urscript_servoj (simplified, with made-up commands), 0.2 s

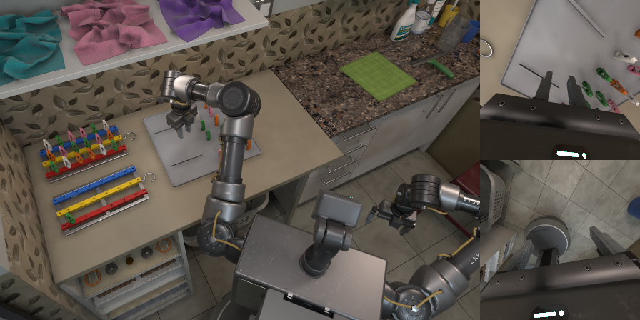R joints 113 40 -95 138 -84 19 -172, 387 -244 882, 0 0 -100, 0 -100 0, 110. L joints 127 5 105 94 68 35 -120, 451 555 953, -1 0 -100, 94 -33 -1, 30. Torso joints 573. Base. Camera -297 114 1977, 56 16 -81, 34 -94 6
right: servoj([1.9748, 0.7026, -1.6544, 2.4042, -1.4609, 0.3385, -3.0051])
right: rq_move(0)
left: servoj([2.2121, 0.0800, 1.8329, 1.6460, 1.1945, 0.6180, -2.0971])
left: rq_move(185)
set_torso([0.573])
set_base([0.000, 0.000, 0.0000])

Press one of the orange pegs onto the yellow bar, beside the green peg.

right: servoj([1.9744, 0.7033, -1.6546, 2.4033, -1.4608, 0.3385, -3.0066])
left: servoj([2.1839, 0.0624, 1.9242, 1.4922, 1.2227, 0.6456, -2.0446])
set_base([0.000, 0.000, 0.0004])
